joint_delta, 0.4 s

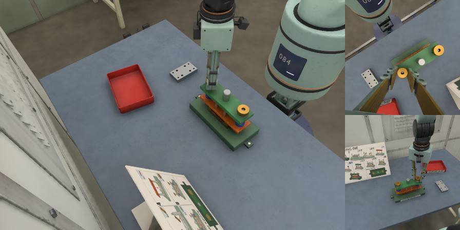R joints 7 28 142 1 11 32, 499 -54 157, 0 0 -100, 65 76 0, 37. Torso joints 220. Base. Camera 929 376 790, -31 -50 -81, -81 59 -6

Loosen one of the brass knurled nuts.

R497499500488500123487 B500500500
